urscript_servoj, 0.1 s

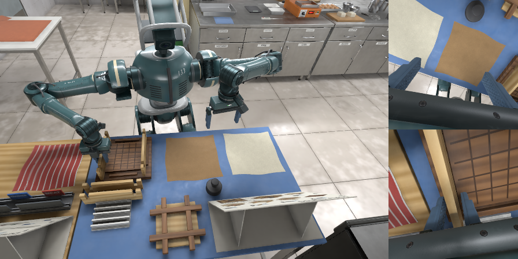R joints 71 90 -76 132 -92 87 52, 304 -352 69, -1 0 -100, 18 98 0, 28. L joints 121 38 -94 100 -63 101 -116, 415 148 282, 0 0 -100, 0 -100 0, 110. Torso joints 321. Base. Camera 944 -158 862, -65 23 -72, 30 95 4
servoj([1.2472, 1.5682, -1.3182, 2.3054, -1.6128, 1.5264, 0.9152]) # right
rq_move(191) # right
servoj([2.1099, 0.6634, -1.6336, 1.7513, -1.1007, 1.7563, -2.0230]) # left
rq_move(0) # left
set_torso([0.321])
set_base([0.000, 0.000, 0.0000])

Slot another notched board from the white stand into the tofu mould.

servoj([1.2559, 1.5702, -1.3079, 2.3082, -1.6015, 1.5390, 0.9157]) # right
